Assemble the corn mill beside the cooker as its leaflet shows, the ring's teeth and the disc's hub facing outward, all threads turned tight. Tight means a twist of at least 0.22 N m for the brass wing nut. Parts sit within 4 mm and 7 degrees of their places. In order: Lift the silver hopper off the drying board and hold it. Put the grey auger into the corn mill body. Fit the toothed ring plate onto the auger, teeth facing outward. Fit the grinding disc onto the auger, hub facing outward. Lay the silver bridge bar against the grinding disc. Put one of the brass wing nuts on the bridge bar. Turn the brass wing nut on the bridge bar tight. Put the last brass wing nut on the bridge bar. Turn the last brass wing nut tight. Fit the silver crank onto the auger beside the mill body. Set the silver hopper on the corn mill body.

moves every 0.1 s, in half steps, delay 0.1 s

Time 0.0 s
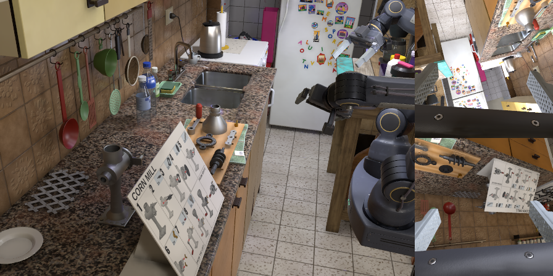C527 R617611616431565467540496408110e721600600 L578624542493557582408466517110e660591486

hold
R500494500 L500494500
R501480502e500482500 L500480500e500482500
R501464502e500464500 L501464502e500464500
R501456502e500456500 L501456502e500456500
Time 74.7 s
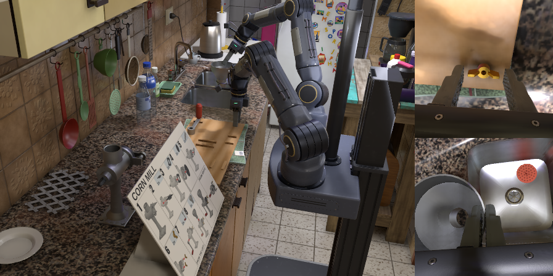C527 R522662756450586506524508597004e589582689 L535705685500600500526500597048e546609616

L501498498
hold
hold
L501498498502500500476
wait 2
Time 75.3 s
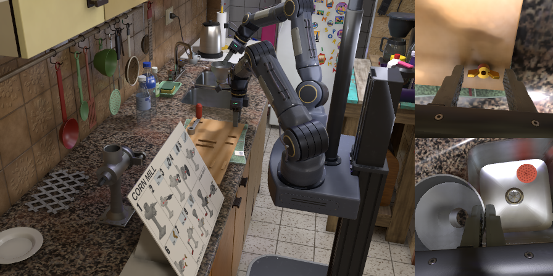C527 R522662756450586506524508597004e589582689 L535705685500600500526500597044e546609616

hold
hold
L501494498
L501486498
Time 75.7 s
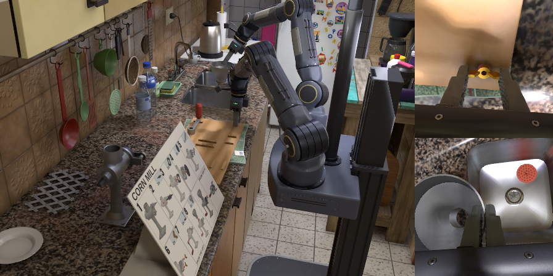C527 R522662756450586506524508597004e589582689 L535705685500600500526500597037e546609616

L499468494498502500500
L493448489494506501500
L481432474487512505500
L465422455477520507500
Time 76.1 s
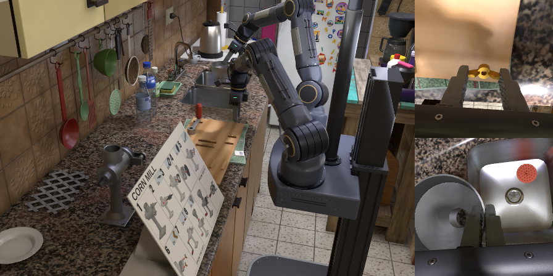C527 R522662756450586506524508597004e589582689 L533695682499600496530505595037e546605614

L446430435469526507500
L429452418465528506500
L418470404462530505500
L415482401462530503500
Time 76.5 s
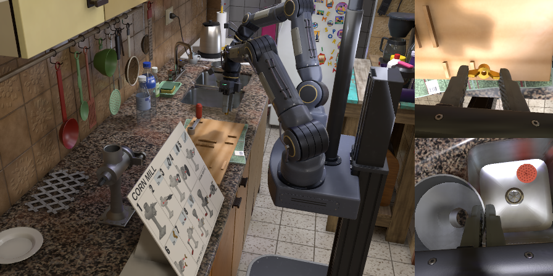C527 R522662756450586506524508597004e589582689 L519684666491596473548528583037e544603610

L412486396459530501500
L410486396459528499500
L410484396458526498500
L412484396458526496500
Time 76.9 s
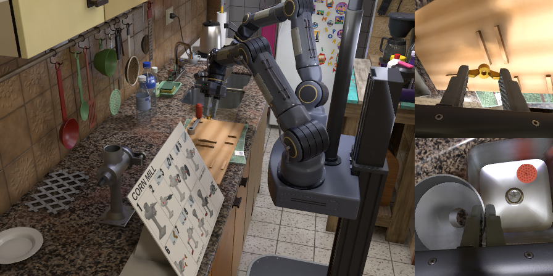C527 R522662756450586506524508597004e589582689 L500681645484585449564548560037e538604607

L412484396457526494500
L415484401459522491500
L415484401458520489500
L412484399456520488500
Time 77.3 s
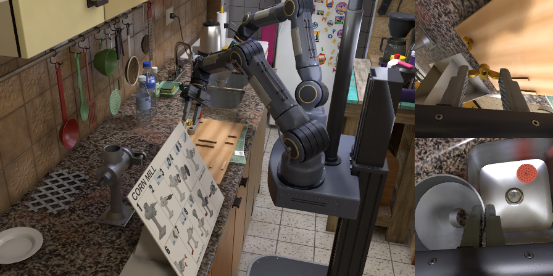C527 R522662756450586506524508597004e589582689 L481678623479567429576557531037e531606604

L412482399456518488500
L413482401456516486500e458532487
L412482399455514484500
L413482401457512483500
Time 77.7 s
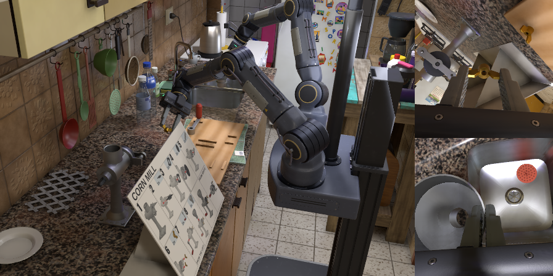C527 R522661756450586506524508597004e589582689 L461674602476543413584554503037e523613601

L416480405457510483500
L416480407457508482500
L418482406459504481500
L418482406459502481500
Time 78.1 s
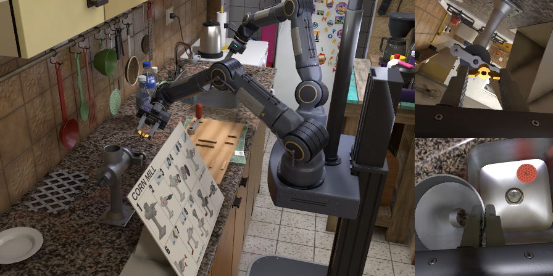C527 R522662756450586506524508597004e589582689 L443670582476517405591538484037e514622599

L428484412465502484500
L444488421474502488500
L464492435484502493500
L480496451
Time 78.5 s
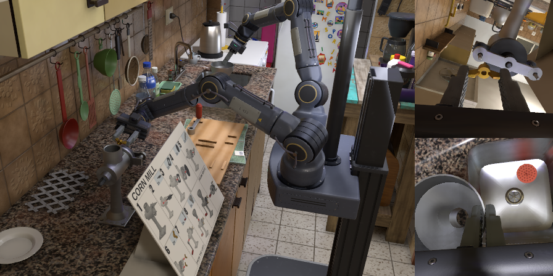C527 R522662756450586506524508597004e589582689 L430667565476500403594525477037e508630594

L491498469
L498500484
L501500494
hold
